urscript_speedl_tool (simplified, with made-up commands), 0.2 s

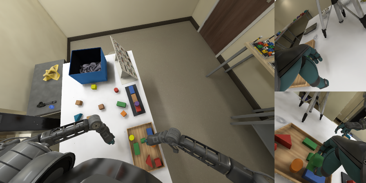R 108 776 -89, 0 100 0, -97 0 -24, 39, tips 15 19 124, 24 72 125, 6 72 126, -10 42 56. L -214 792 -66, 1 100 0, -56 0 83, 60, tips 15 -9 124, 24 -84 126, 6 -84 125, -10 -40 66. Base. Head 17 69. Camera 903, 0 93 36, 100 0 0

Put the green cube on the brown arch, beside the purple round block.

right: speedl(in_tool([-0.214, 0.025, -0.057, 0.00, 0.00, -0.04]), a=5)
right: rq_move(193)
right: set_thumb([0.007, 0.053, -0.017])
right: set_index([-0.003, -0.024, -0.008])
right: set_middle([-0.001, -0.027, -0.010])
right: set_ring([0.000, 0.005, -0.001])
left: speedl(in_tool([0.000, 0.000, 0.000, 0.00, 0.00, 0.00]), a=5)
left: rq_move(94)
left: set_thumb([0.000, 0.000, 0.000])
left: set_index([0.000, 0.000, 0.000])
left: set_middle([0.000, 0.000, 0.000])
left: set_ring([0.000, 0.000, 0.000])
set_base([0.000, 0.000, 0.00])
set_head([0.00, 0.00])
